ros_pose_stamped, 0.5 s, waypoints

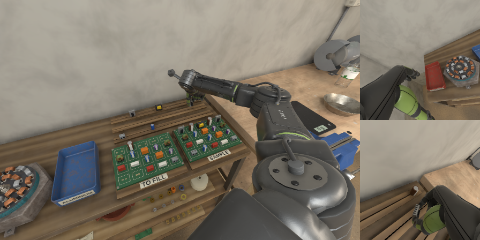R 544 -543 46, 17 3 -98, 19 -98 1, 13, tips 15 27 124, 15 66 125, 6 44 65, -10 42 58, -22 41 53. L 462 370 329, 0 0 -100, -100 0 0, 96, tips 15 12 123, 21 -106 124, 4 -106 125, -13 -107 122, -28 -104 102. Base. Head -42 43. Camera 84 -55 546, 54 -48 -69, -66 -75 0
right_pose: {position: {x: 0.5444, y: -0.5426, z: 0.0460}, orientation: {x: -0.992, y: -0.095, z: -0.087, w: 0.005}}
right_gripper: {position: 0.0131}
right_thumb: {thumb_x: 0.0148, thumb_y: 0.0272, thumb_z: 0.1240}
right_index: {index_x: 0.0155, index_y: 0.0662, index_z: 0.1250}
right_middle: {middle_x: 0.0062, middle_y: 0.0443, middle_z: 0.0648}
right_ring: {ring_x: -0.0104, ring_y: 0.0416, ring_z: 0.0583}
right_little: {little_x: -0.0219, little_y: 0.0414, little_z: 0.0530}
left_pose: {position: {x: 0.4616, y: 0.3705, z: 0.3295}, orientation: {x: 0.707, y: -0.707, z: 0.000, w: 0.001}}
left_gripper: {position: 0.0960}
left_thumb: {thumb_x: 0.0150, thumb_y: 0.0120, thumb_z: 0.1231}
left_index: {index_x: 0.0211, index_y: -0.1057, index_z: 0.1242}
left_middle: {middle_x: 0.0040, middle_y: -0.1062, middle_z: 0.1253}
left_ring: {ring_x: -0.0126, ring_y: -0.1069, ring_z: 0.1215}
left_little: {little_x: -0.0281, little_y: -0.1044, little_z: 0.1022}
base: {forward: 0.0000, left: 0.0000, turn_left: 0.000}
head: {pan: -0.725, tilt: 0.756}

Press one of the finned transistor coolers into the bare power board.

right_pose: {position: {x: 0.5406, y: -0.5513, z: 0.0441}, orientation: {x: -0.947, y: 0.112, z: -0.299, w: -0.034}}
right_gripper: {position: 0.0000}
right_thumb: {thumb_x: 0.0151, thumb_y: 0.0326, thumb_z: 0.1229}
right_index: {index_x: 0.0161, index_y: 0.0607, index_z: 0.1238}
right_middle: {middle_x: 0.0062, middle_y: 0.0444, middle_z: 0.0648}
right_ring: {ring_x: -0.0106, ring_y: 0.0418, ring_z: 0.0581}
right_little: {little_x: -0.0211, little_y: 0.0405, little_z: 0.0536}
left_pose: {position: {x: 0.4614, y: 0.3704, z: 0.3298}, orientation: {x: 0.707, y: -0.707, z: 0.000, w: 0.001}}
base: {forward: 0.0001, left: 0.0000, turn_left: 0.000}
